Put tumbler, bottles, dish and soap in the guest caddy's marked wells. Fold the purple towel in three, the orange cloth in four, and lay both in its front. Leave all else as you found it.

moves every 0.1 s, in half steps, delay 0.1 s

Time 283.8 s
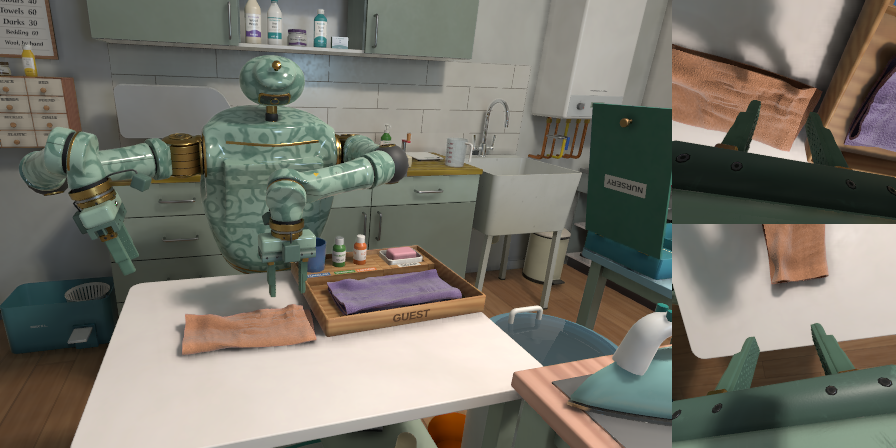C519 R406588429529595509533500405060e344557476 L475610448501600497595500532052e530549495

L424490453484500495500
R501498502 L442494464486500496500
L461496475489500497500
L479498486
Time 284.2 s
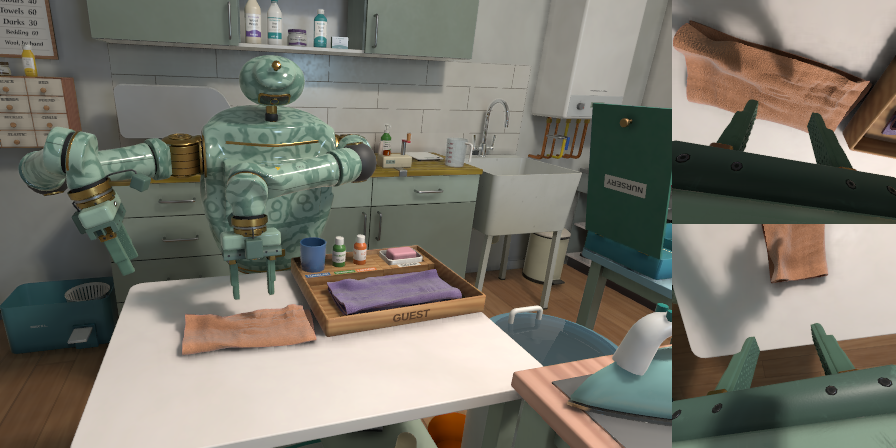C519 R406588429528595509532500405060e344557476 L460607438505599487595499532058e511548493

L492500496496500501503
L500500500498500501500
hold
hold
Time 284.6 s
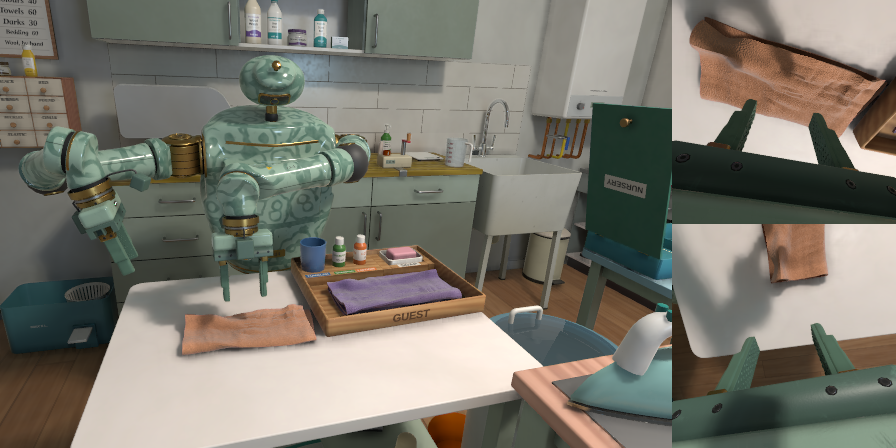C519 R406588429528595509532500405060e344557476 L457607436505599484595500533061e508549493

hold
hold
L502518499500502500500
L504538499500504500500
L505558496500506500500
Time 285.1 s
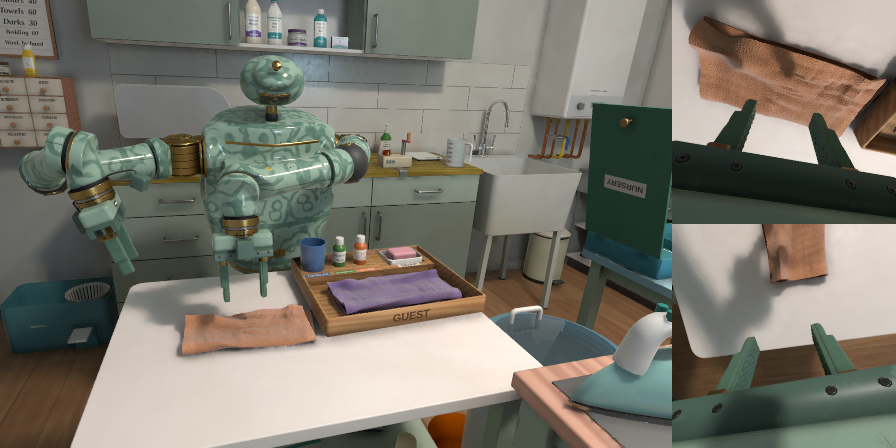C519 R406588429528595509532500405060e344557476 L457608436505599484595500532061e508550493

L505568496500508500500
L504560499
L502542499
L500520500
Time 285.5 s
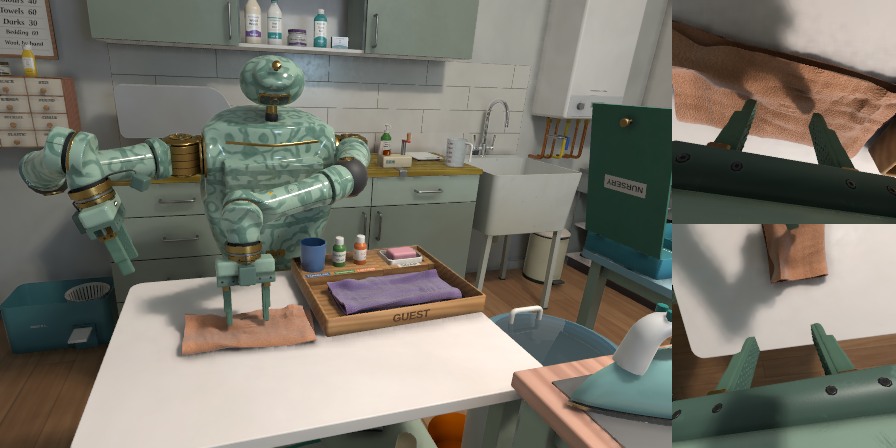C519 R406588429528595509532500405060e344557476 L458621435505599484596500528061e508558493

hold
L501500502500500500497
L501500502500500500496
hold
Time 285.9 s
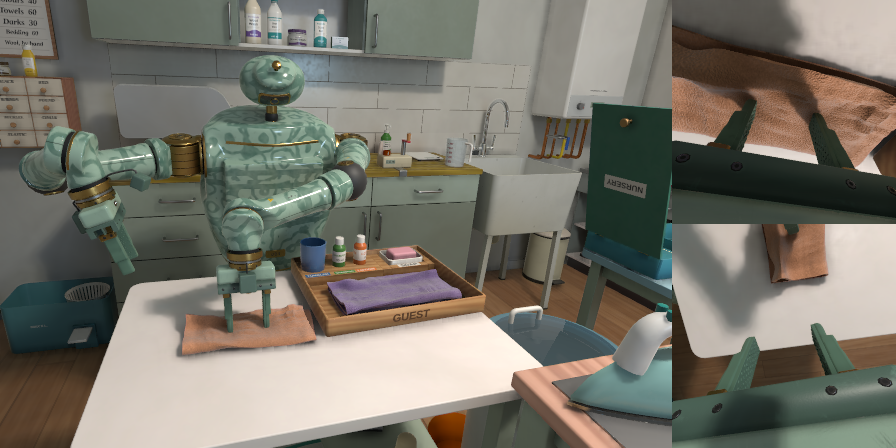C519 R406588429528595509532500405060e344557476 L458624435505599484596500528061e508560493

L500498500500500500503
hold
hold
hold
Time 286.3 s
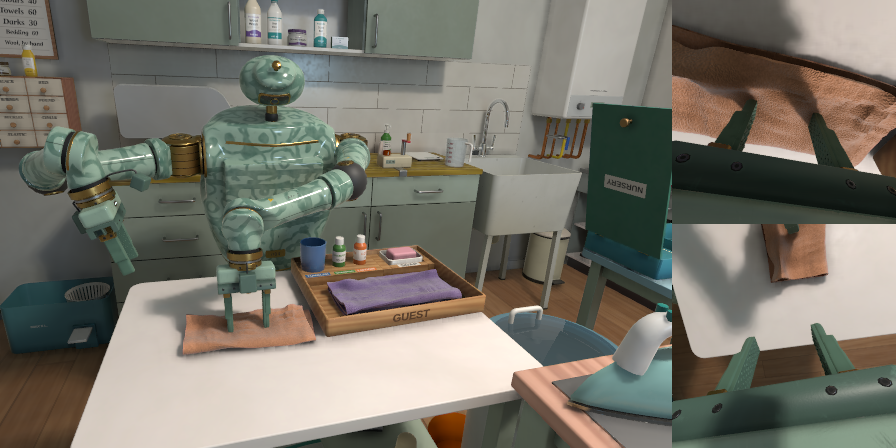C519 R406588429528595509532500405060e344557476 L458624435505599484596500528060e508559493

L501500502
hold
L500504500
L500506500
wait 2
L499504503
L499504503500500500490
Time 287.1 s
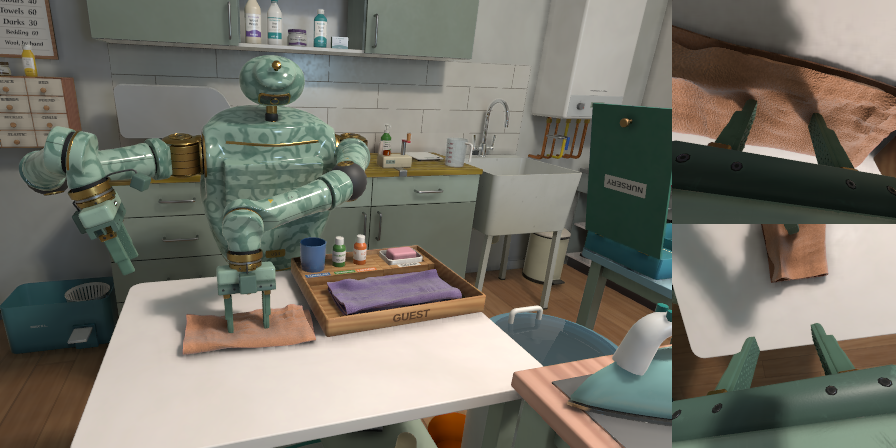C519 R406588429528595509532500405060e344557476 L458624435505599484596500528060e508560493

L501506502
L501506502500500500490
L500504500500500500490
L500504500500500500490
